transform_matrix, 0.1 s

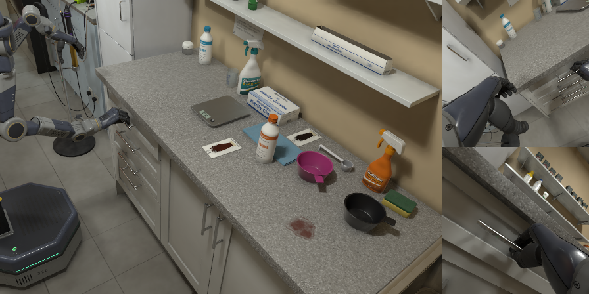R 528 -160 783, 82 1 -57, 57 1 82, 0, tips 15 46 122, 20 52 125, 5 46 123, -11 43 120, -27 49 108. L 400 105 1001, 5 -9 -99, -100 -1 -5, 72, tips 15 -3 124, 21 -90 125, 4 -90 125, -12 -91 121, -28 -92 108. Base. Camera -45 -1511 1797, 52 59 -62, 80 -59 10
right matrix: -0.011 0.570 0.822 0.528 1.000 0.009 0.007 -0.160 -0.003 0.822 -0.570 0.783; gripper: 0.000; thumb: 0.015 0.046 0.122; index: 0.020 0.052 0.125; middle: 0.005 0.046 0.123; ring: -0.011 0.043 0.120; little: -0.027 0.049 0.108
left matrix: 0.005 -0.999 0.050 0.400 -0.996 -0.009 -0.091 0.105 0.091 -0.049 -0.995 1.001; gripper: 0.072; thumb: 0.015 -0.003 0.124; index: 0.021 -0.090 0.125; middle: 0.004 -0.090 0.125; ring: -0.012 -0.091 0.121; little: -0.028 -0.092 0.108
base: 0.000 0.000 0.000

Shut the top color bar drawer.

right matrix: -0.010 0.574 0.819 0.532 1.000 0.008 0.006 -0.162 -0.003 0.819 -0.574 0.784; gripper: 0.001; thumb: 0.019 0.072 0.107; index: 0.019 0.035 0.117; middle: 0.005 0.042 0.120; little: -0.026 0.048 0.108
left matrix: 0.005 -0.999 0.050 0.399 -0.996 -0.009 -0.091 0.105 0.091 -0.050 -0.995 1.001; gripper: 0.073; middle: 0.004 -0.091 0.125; ring: -0.012 -0.090 0.122
